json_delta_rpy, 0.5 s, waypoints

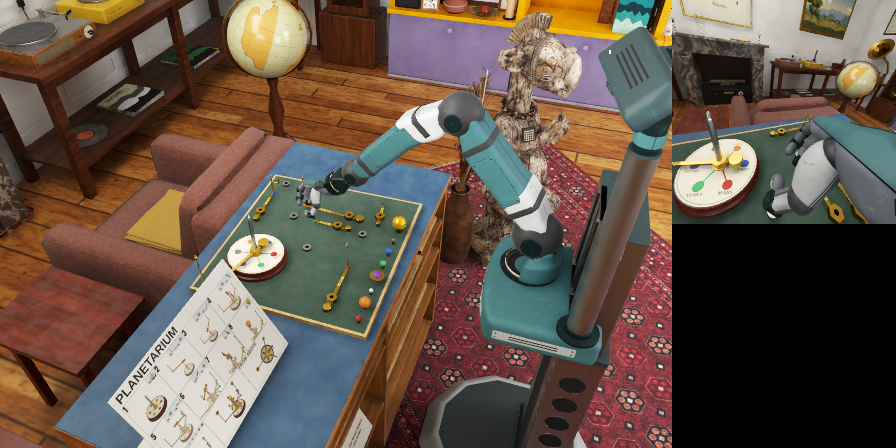R 697 -71 170, 37 38 -85, 71 -70 0, 20, tips 17 23 107, 17 72 108, 6 44 75. Base. Camera 123 1086 1241, 28 -70 -66, -94 -34 -4

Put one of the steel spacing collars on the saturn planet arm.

{"arm": {"position": {"x": 0.1, "y": 0.6, "z": -114.6}, "rotation": {"roll": -0.1, "pitch": -0.2, "yaw": -0.1}, "grip": 0.22, "thumb": {"thumb_x": -0.1, "thumb_y": -1.2, "thumb_z": 0.7}, "index": {"index_x": -0.3, "index_y": 0.6, "index_z": 0.2}, "middle": {"middle_x": 0.0, "middle_y": 0.0, "middle_z": 0.1}}, "base": {"forward": 0.3, "left": 0.0, "turn_left": 0.0}}
